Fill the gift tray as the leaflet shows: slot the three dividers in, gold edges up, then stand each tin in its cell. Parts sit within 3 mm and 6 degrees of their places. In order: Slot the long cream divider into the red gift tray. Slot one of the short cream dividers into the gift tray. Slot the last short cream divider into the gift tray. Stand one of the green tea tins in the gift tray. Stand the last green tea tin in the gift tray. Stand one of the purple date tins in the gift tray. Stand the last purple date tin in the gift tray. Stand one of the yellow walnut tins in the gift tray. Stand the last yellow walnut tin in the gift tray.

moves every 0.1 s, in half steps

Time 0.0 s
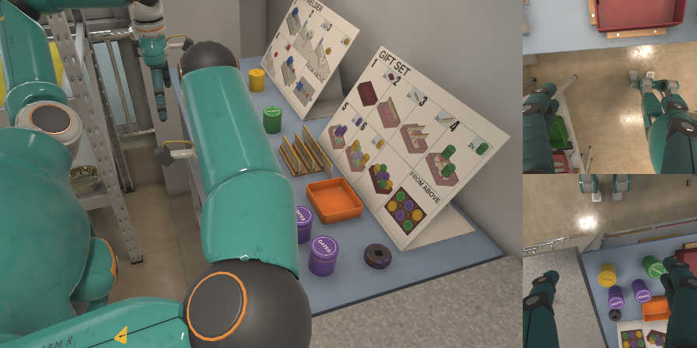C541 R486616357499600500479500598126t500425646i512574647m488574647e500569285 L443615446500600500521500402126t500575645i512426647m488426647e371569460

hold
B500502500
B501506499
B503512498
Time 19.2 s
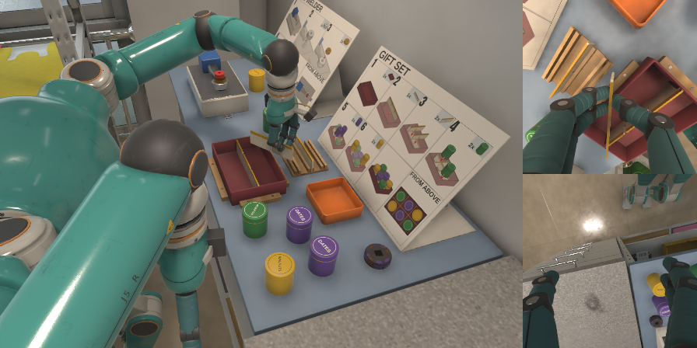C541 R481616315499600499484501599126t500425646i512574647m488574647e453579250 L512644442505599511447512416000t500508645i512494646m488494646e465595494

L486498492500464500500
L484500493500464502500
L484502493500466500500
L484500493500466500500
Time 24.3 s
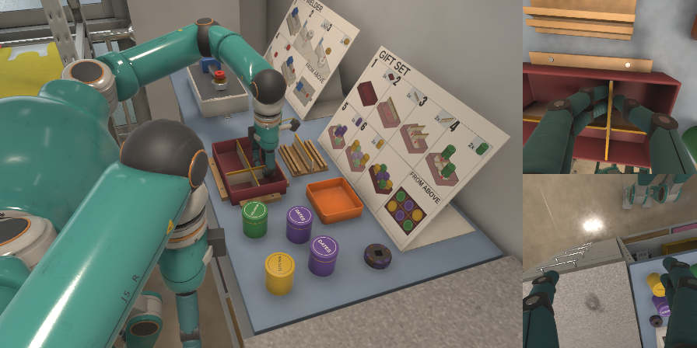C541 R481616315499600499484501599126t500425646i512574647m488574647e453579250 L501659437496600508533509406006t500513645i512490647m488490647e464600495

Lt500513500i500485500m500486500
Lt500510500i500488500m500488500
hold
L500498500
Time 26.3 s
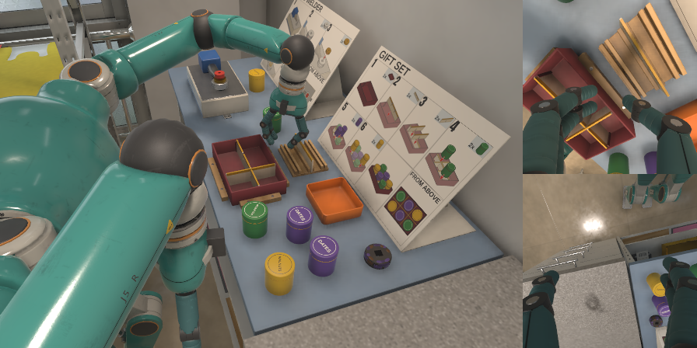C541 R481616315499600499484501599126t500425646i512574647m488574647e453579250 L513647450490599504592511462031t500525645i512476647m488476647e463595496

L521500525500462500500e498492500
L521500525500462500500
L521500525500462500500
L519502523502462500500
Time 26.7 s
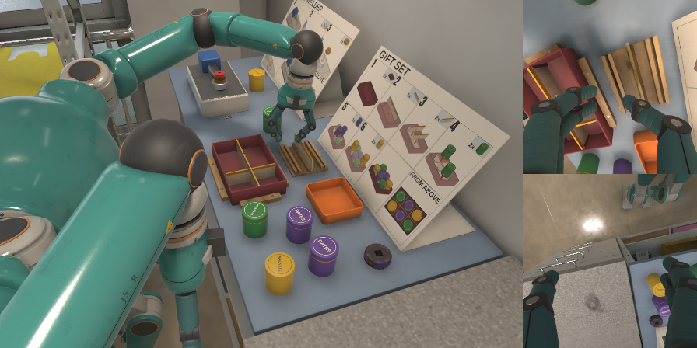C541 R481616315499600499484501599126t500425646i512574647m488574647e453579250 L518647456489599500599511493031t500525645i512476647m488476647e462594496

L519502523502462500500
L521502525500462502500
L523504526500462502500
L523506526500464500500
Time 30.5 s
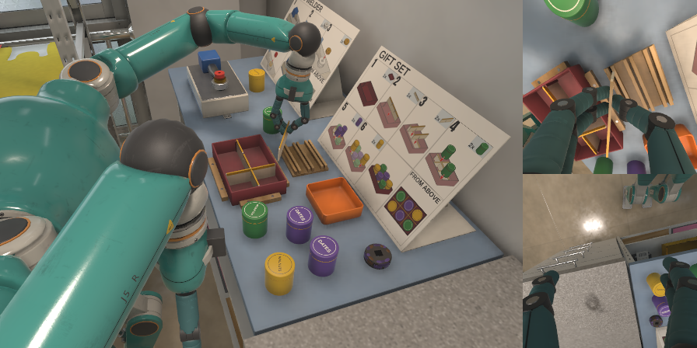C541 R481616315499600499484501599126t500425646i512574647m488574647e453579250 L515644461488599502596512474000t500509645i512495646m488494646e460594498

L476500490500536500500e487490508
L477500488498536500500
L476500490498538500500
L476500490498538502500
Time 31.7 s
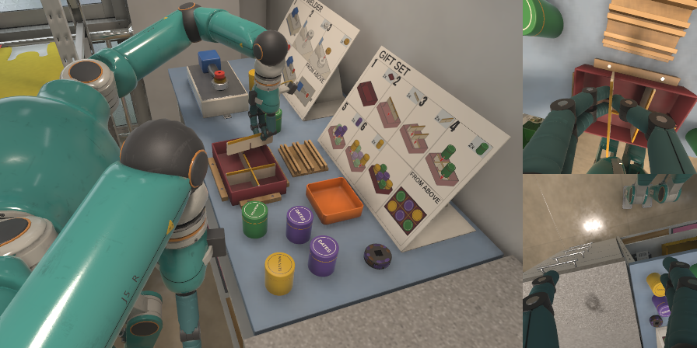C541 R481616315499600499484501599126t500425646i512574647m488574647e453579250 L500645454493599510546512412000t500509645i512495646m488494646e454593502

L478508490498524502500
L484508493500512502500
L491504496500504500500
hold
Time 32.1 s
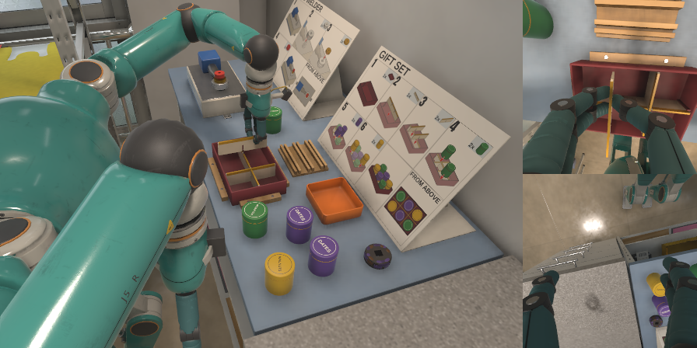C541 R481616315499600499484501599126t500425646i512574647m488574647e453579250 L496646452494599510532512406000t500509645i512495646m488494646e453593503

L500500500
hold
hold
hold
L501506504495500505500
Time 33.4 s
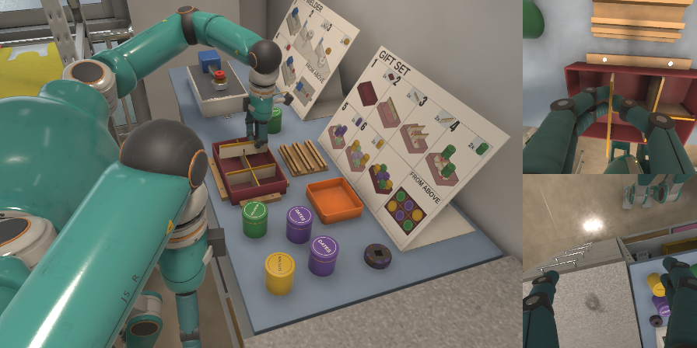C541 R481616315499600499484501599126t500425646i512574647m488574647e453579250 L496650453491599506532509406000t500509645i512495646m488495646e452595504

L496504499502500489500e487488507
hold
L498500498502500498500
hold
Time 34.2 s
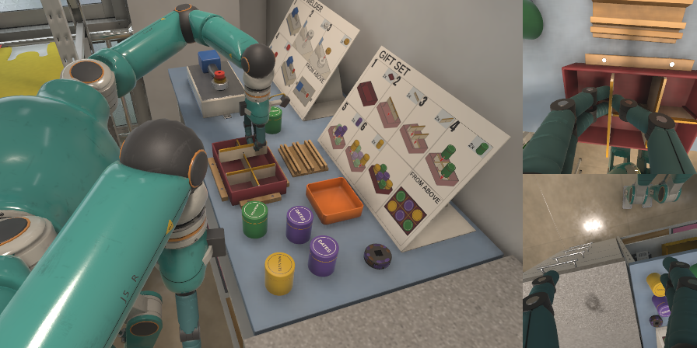C541 R481616315499600499484501599126t500425646i512574647m488574647e453579250 L496652453496600508532509406000t500509645i512495646m488494646e451594505

L500514500
L500514500
L500516500
L500518500
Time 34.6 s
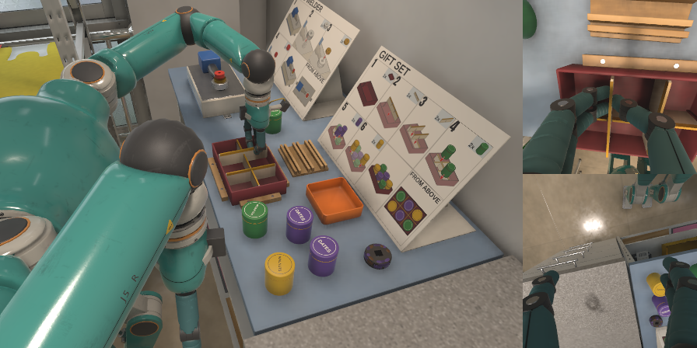C541 R481616315499600499484501599126t500425646i512574647m488574647e453579250 L496655453496600508532509406000t500509645i512495646m488494646e451596505

L500520500
L500516500
L500512500
L500508500
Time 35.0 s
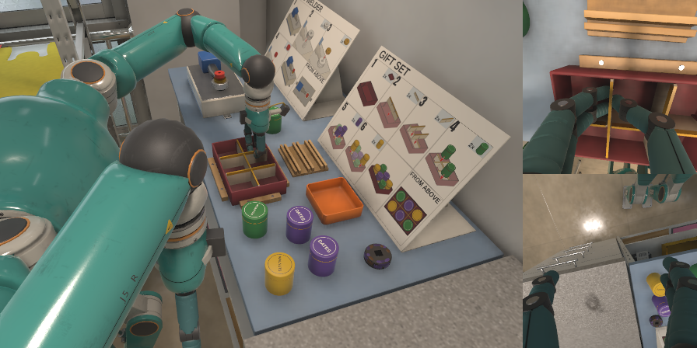C541 R481615315499600499484501599126t500425646i512574647m488574647e453579250 L496658453497600508532509406000t500509644i512495646m488494646e451597505

Lt500480489m500516493
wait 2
L500506500t500490495i500509496m500508496
Lt500500501i500501500m500501500
Lt500502500i500499500m500499500
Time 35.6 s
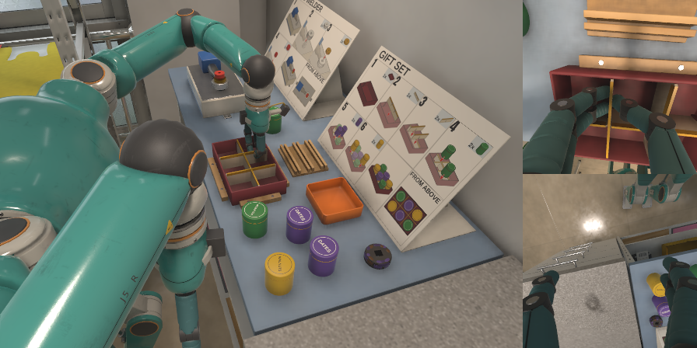C541 R481616315499600499484501599126t500425646i512574647m488574647e453579250 L496658453497600508532509406000t500509645i512494646m488494646e451597505

Lt500503500i500497500m500497500
Lt500503500i500496500m500496500
L500500500t500508500i500490500m500490500
Lt500516500i500482500m500483500
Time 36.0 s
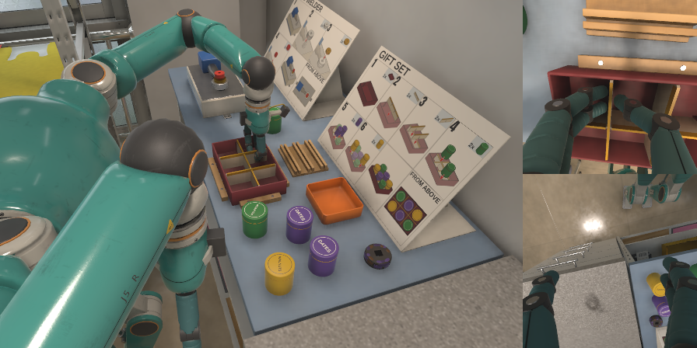C541 R481616315499600499484501599126t500425646i512574647m488574647e453579250 L496659453496600508532509406011t500516645i512488647m488488646e451598505

Lt500523500i500480500m500476500
L500498500t500527500i500477500m500474500
Lt500522500i500476500m500476500
hold
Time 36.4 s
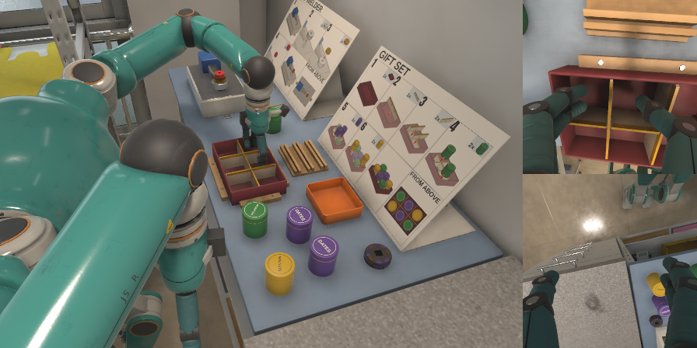C541 R481616315499600499484501599126t500425646i512574647m488574647e453579250 L496658453496600508532509406066t500544645i512461647m488459647e451597505

Lt500506500
hold
hold
L500488500
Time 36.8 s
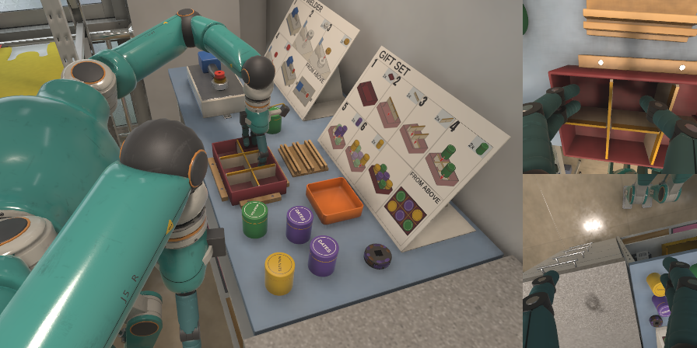C541 R481616315499600499484501599126t500425646i512574647m488574647e453579250 L496658453496600508532509406076t500547645i512455647m488454646e451597505

L500476500
L501462504
L503454514
L511454539498498500500
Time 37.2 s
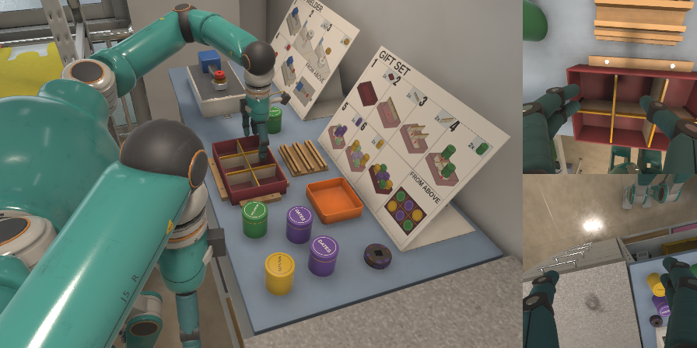C541 R481616315499600499484501599126t500425646i512574647m488574647e453579250 L496649455497600508532509406076t500547645i512454647m488454646e450594505

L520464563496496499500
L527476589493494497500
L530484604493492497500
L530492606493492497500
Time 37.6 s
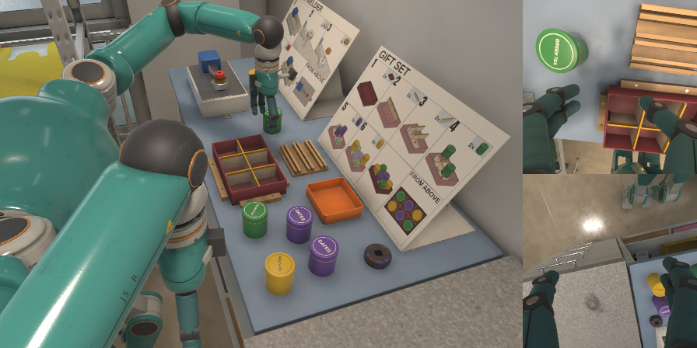C541 R481616315499600499484501599126t500425646i512574647m488574647e453579250 L502644475498600503537503407076t500547645i512454647m488454646e441592510

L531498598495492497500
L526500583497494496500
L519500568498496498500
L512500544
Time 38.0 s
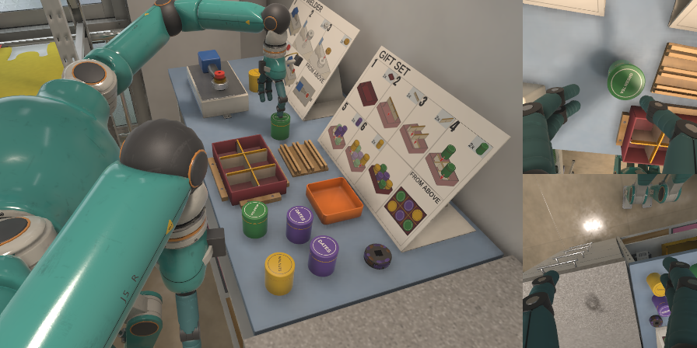C541 R481616315499600499484501599126t500425646i512574647m488574647e453579250 L507644491499600500541500409076t500547645i512454647m488454646e437593512

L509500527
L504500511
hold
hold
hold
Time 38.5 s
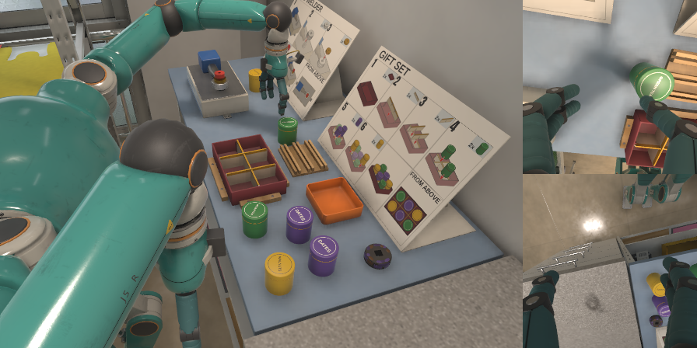C541 R481616315499600499484501599126t500425646i512574647m488574647e453579250 L508644494499600500541500409076t500547645i512454647m488454646e437593512

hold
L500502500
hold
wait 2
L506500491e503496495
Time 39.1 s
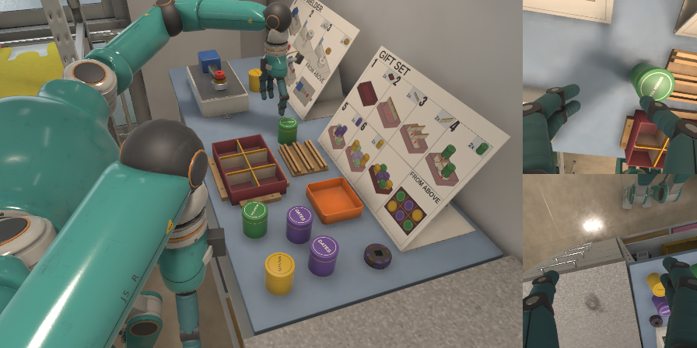C541 R481616315499600499484501599126t500425646i512574647m488574647e453579250 L508644494499600500541500409076t500547645i512454647m488454646e437593512

L513500481e511494492
L524498465500500498500e526500489
L532500451
L533500449
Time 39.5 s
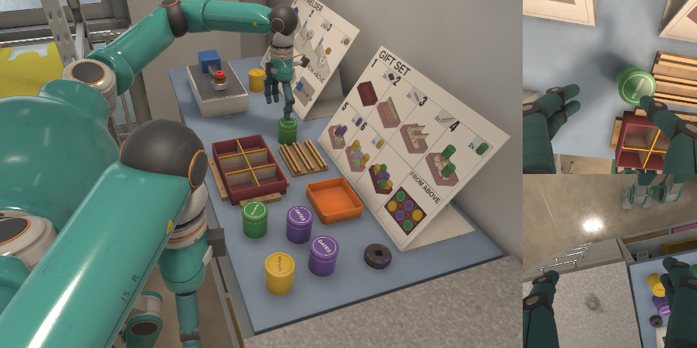C541 R481616315499600499484501599126t500425646i512574647m488574647e453579250 L512645487500600500541500409076t500547645i512454647m488454646e442593509

L530498454
L520500466
L512500479
L506500491
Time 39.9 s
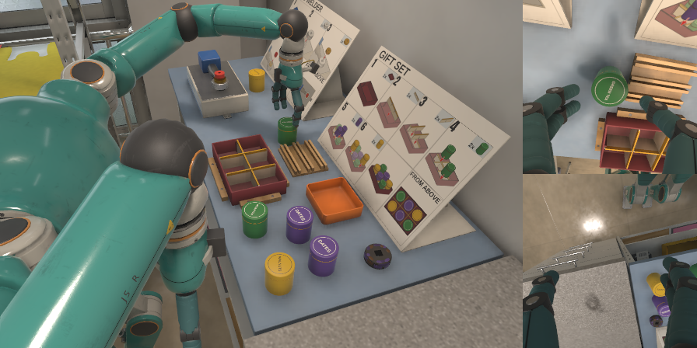C541 R481616315499600499484501599126t500425646i512574647m488574647e453579250 L517644479500600500541500409076t500547645i512454647m488454646e449594506

L502500498
hold
hold
L500508500t500496500i500504500m500504500
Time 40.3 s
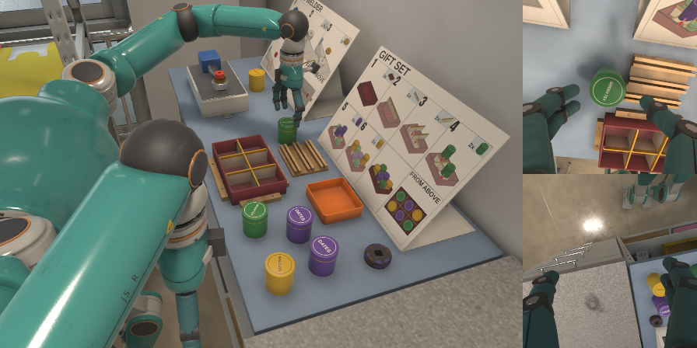C541 R481616315499600499484501599126t500425646i512574647m488574647e453579250 L518645479500600500541500409076t500547645i512454647m488454646e449594506

L500516502t500495500i500505500m500505500
L500524502t500495500i500505500m500505500
L502528500t500495500i500505500m500505500
L502528500t500495500i500505500m500505500
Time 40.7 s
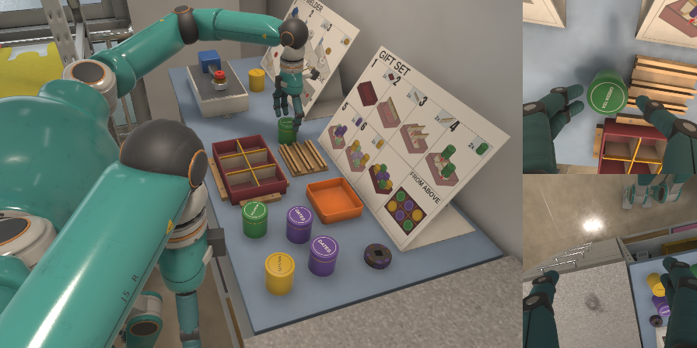C541 R481616315499600499484501599126t500425646i512574647m488574647e453579250 L518649479500600500541500409066t500542645i512459647m488459646e449596506

L500524500t500495500i500505500m500505500
L500516500t500495500i500505500m500505500
L500512500t500495500i500505500m500505500
Lt500495500i500505500m500505500
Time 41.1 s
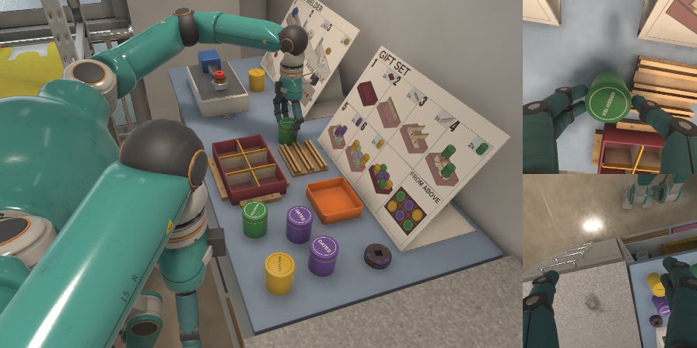C541 R481616315499600499484501599126t500425646i512574647m488574647e453579250 L518653479500600500541500409053t500535646i512465647m488465647e449597506

Lt500495500i500505500m500505500
Lt500499500i500501500m500501500
Lt500491498i500506499m500506499
Lt500482495i500513497m500513497
Lt500476493i500518496m500518496
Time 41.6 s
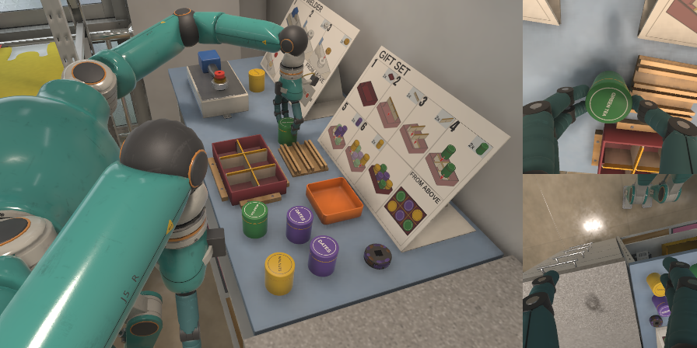C541 R481616315499600499484501599126t500425646i512574647m488574647e453579250 L518653479500600500541500409049t500533645i512467647m488467646e449597506

L500498500i500518496
L498488500t500477494i500519496m500519496
L500474500t500477493
L500458500
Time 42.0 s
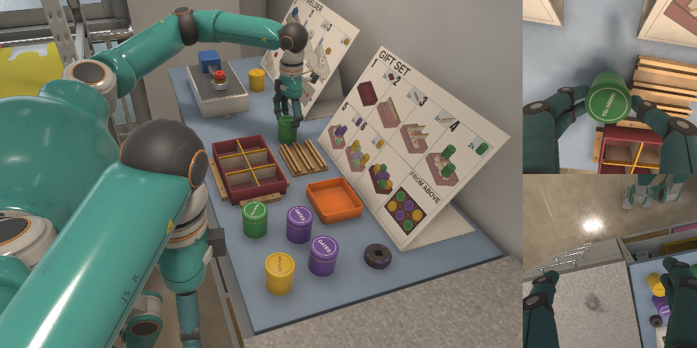C541 R481616315499600499484501599126t500425646i512574647m488574647e453579250 L518651479500600500541500409048t500532645i512468646m488467646e449597506

L500446498
L493446495
L484458489500498500500
L465472474500496500500
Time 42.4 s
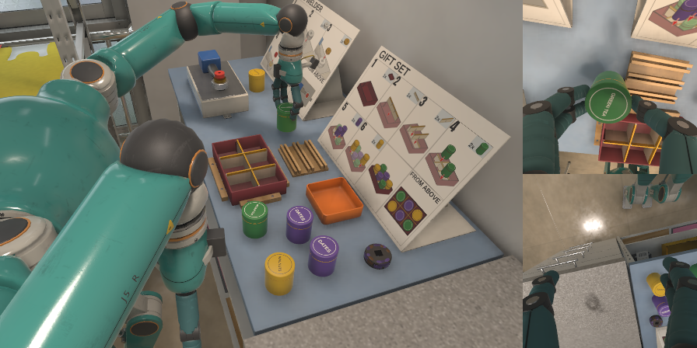C541 R481616315499600499484501599126t500425646i512574647m488574647e453579250 L516640478501600500541500409048t500532645i512468646m488467646e448593506

L445484457500494502500
L431494446500492502500e468486514
L424500441500490500500e468486512
L431504448500492500500e472488511
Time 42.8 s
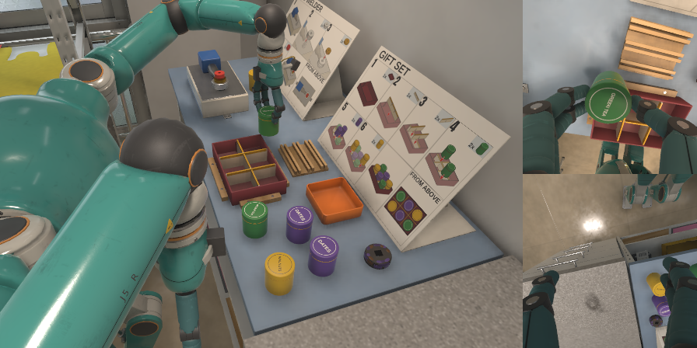C541 R481615315499600499484501599126t500425646i512574647m488574647e453578250 L504638469500600500546500411048t500532645i512468647m488467646e442590509

L446508459498494502500e481494508
L466504472
L481510483498498502500
L493506493
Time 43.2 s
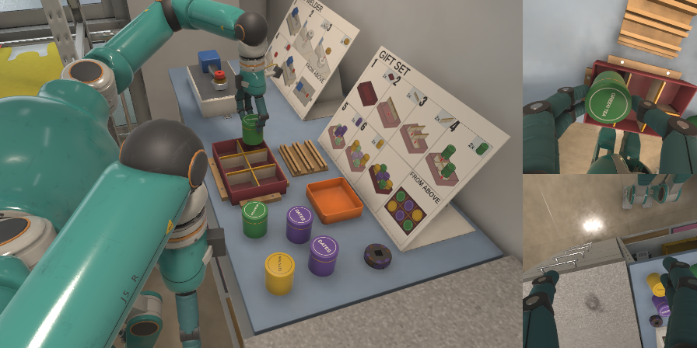C541 R481616315499600499484501599126t500425646i512574647m488574647e453579250 L494640460500600500549500413048t500532645i512468647m488467646e440589510

L498502498
hold
hold
L500506500
L502514502502500500500
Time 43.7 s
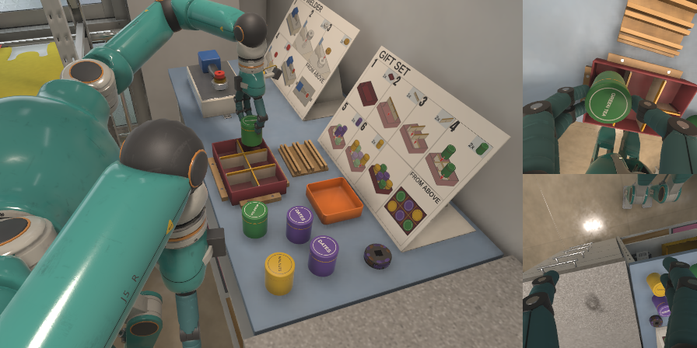C541 R481616315499600499484501599126t500425646i512574647m488574647e453579250 L493641460500600500550500413048t500532645i512468647m488467646e439589510

L502522502
L500530500
L500534500
L500534500
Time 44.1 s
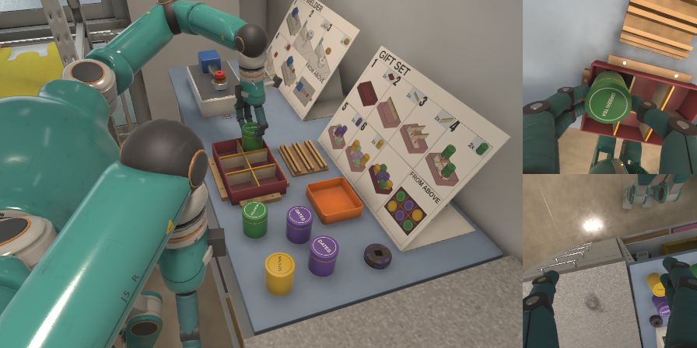C541 R481616315499600499484501599126t500425646i512574647m488574647e453579250 L494647460500600501550501413048t500532645i512468647m488467646e440591510

L500528500
L500524500
L500516498
L500512500
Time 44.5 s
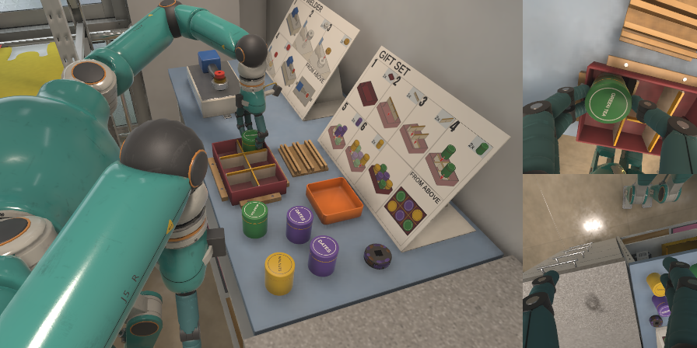C541 R481616315499600499484501599126t500425646i512574647m488574647e453579250 L493652460500600501549501413048t500532645i512468647m488467646e440593511

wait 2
Lt500483496i500514497m500514497
L500500500t500494499i500505499m500505499
Lt500501500i500499500m500499500
Lt500502500i500498500m500498500
L500500500t500503500i500497500m500497500
Lt500504500i500496500m500496500
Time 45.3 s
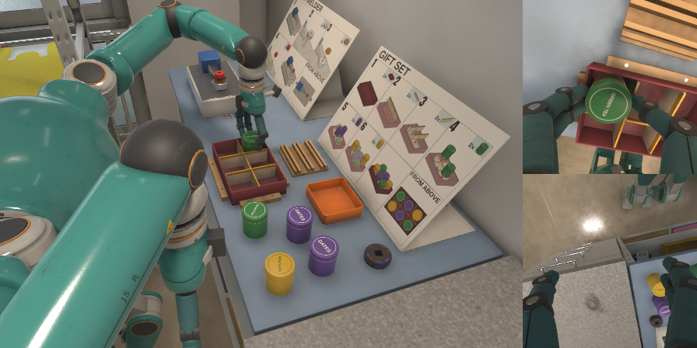C541 R481616315499600499484501599126t500425646i512574647m488574647e453579250 L493652460500600501549501413054t500535645i512465647m488465646e440593511

Lt500513500i500488500m500488500
Lm500490500
L500492500t500508500i500492500
L500480500t500503500
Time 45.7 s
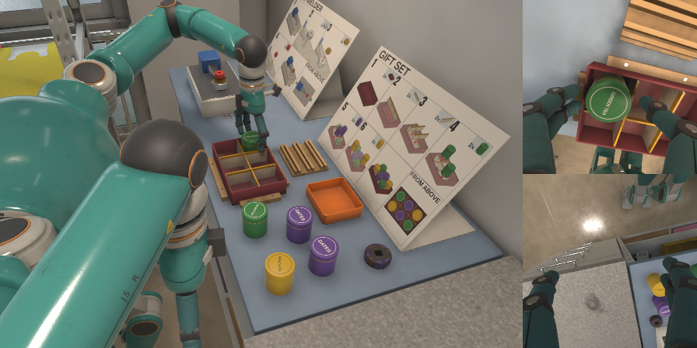C541 R481616315499600499484501599126t500425646i512574647m488574647e453579250 L493651460500600501549501413075t500546645i512455647m488455646e440593511

L501466496
L500458490
L502458467
L503466440502498500500
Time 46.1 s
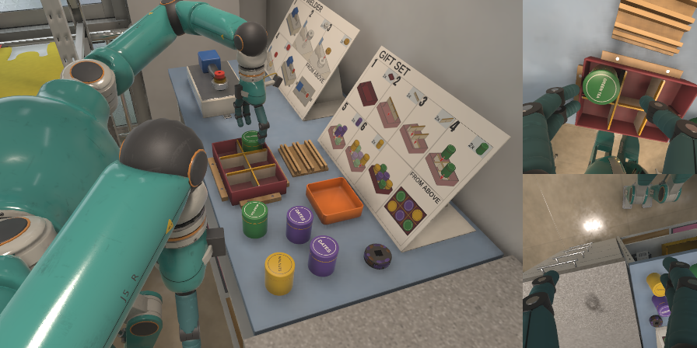C541 R481615315499600499484501599126t500425646i512574647m488574647e453579250 L494643455500600501550501413076t500547645i512454647m488454646e442591509

L504476414502496500500e568494461
L505488395500496500500e578492449
L506496389498496500500
L505498387498496500500
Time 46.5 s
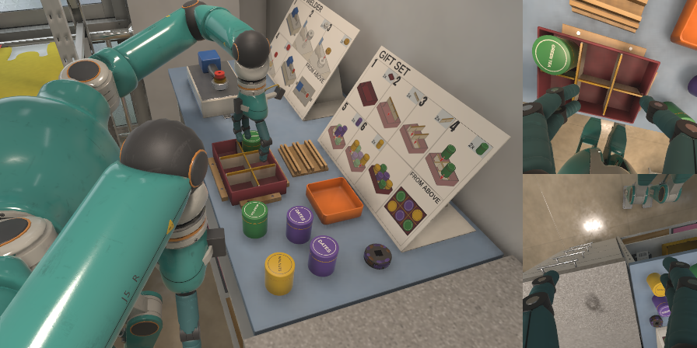C541 R481616315499600499484501599126t500425646i512574647m488574647e453579250 L495640433500600501552501415076t500547645i512454647m488454646e458590499

L506502389500496500500
L505504387500496500500
L506504389498494500500
L505506395e554496417
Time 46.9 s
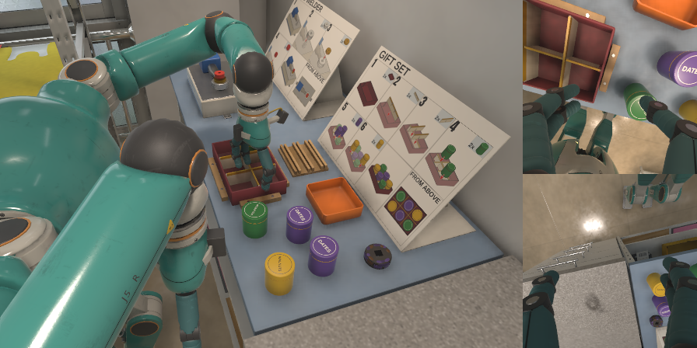C541 R481616315499600499484501599126t500425646i512574647m488574647e453579250 L496641412499600501555501417076t500547645i512454647m488454646e474591481

L504508412
L503510430500498498500
L503512451
L503512471
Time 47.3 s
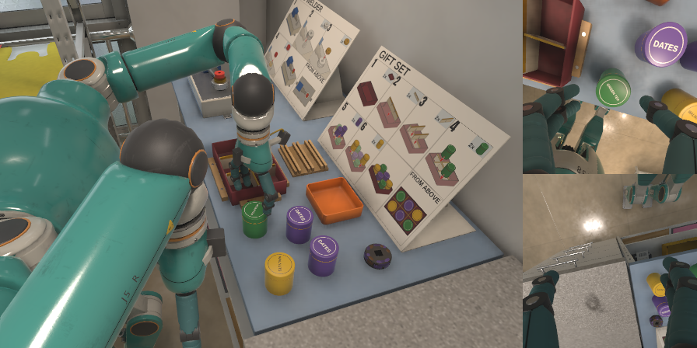C541 R481616315499600499484501599126t500425646i512574647m488574647e453579250 L497643395500600501556501417076t500547645i512454647m488454646e482591467

L502508487
hold
hold
L500508500t500498500i500502500m500502500
L502516498498500500500t500495500i500505500m500505500
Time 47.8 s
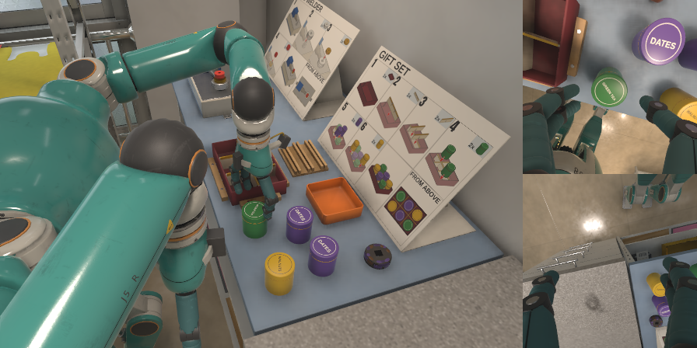C541 R481616315499600499484501599126t500425646i512574647m488574647e453579250 L498645394500600501556500417075t500547645i512454647m488454646e482592466

L502526498
L502530500t500495500i500505500m500505500
L500528500t500495500i500505500m500505500
L500524500t500495500i500505500m500505500
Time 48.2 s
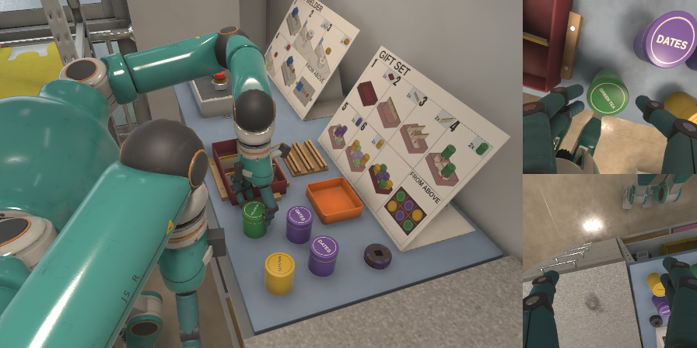C541 R481616315499600499484501599126t500425646i512574647m488574647e453579250 L498650394500600500556500417064t500541645i512460647m488460646e483595466

L500518500t500495500i500505500m500505500
L500512500t500495500i500505500m500505500
Lt500495500i500505500m500505500
Lt500495500i500505500m500505500
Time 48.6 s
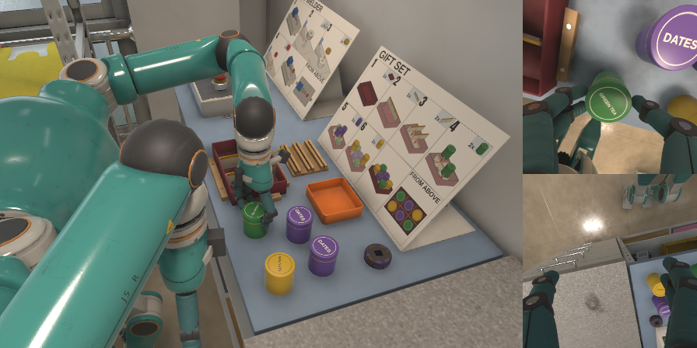C541 R481616315499600499484501599126t500425646i512574647m488574647e453579250 L498653394500600500556500417053t500535645i512465647m488465646e483597466

Lt500495500i500505500m500505500
Lt500496499i500503499m500503499
Lt500487497i500510498m500509498
Lt500478493i500516496m500516496
Lt500477493i500518496m500517496
L500492500t500476493i500519496m500518496
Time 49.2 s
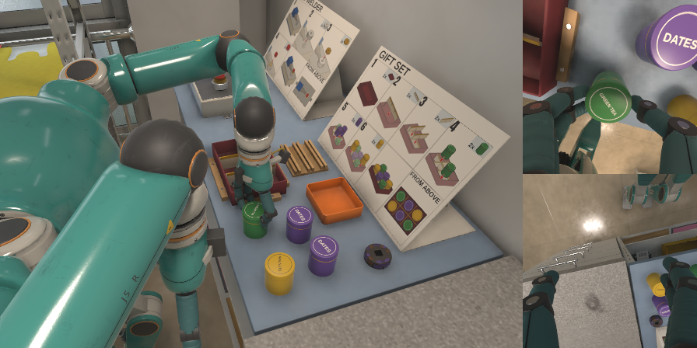C541 R481616315499600499484501599126t500425646i512574647m488574647e453579250 L498653394500600500556500417048t500532645i512467646m488467646e483597466

L500480500m500519496
L500462500
L498448500t500477493
L498444502
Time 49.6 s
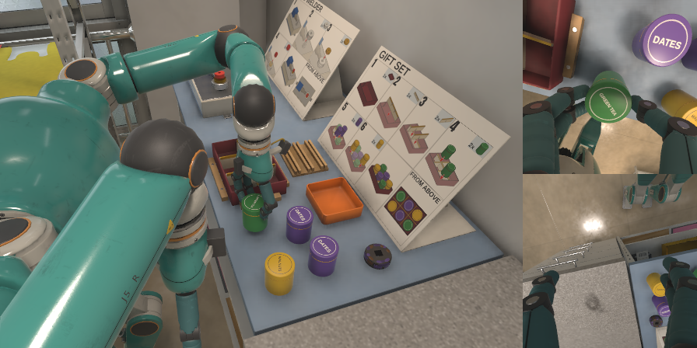C541 R481616315499600499484501599126t500425646i512574647m488574647e453579250 L498646394500600500556500417047t500532645i512467646m488468646e483593466

L498450509
L494466521500498502500
L489482537500496502500
L482492558500494500500
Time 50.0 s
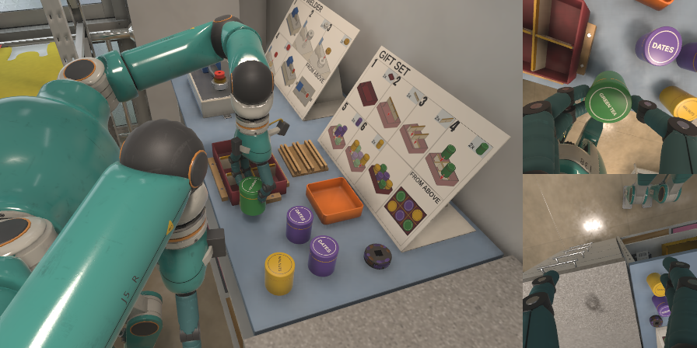C541 R481616315499600499484500599126t500425646i512574647m488574647e453579250 L496638398499600500558500418047t500532645i512467646m488468646e480589470

L479498573500492500500e462496570
L476500580500492500500e453494576
L476502578500494500500
L480504565500494502500
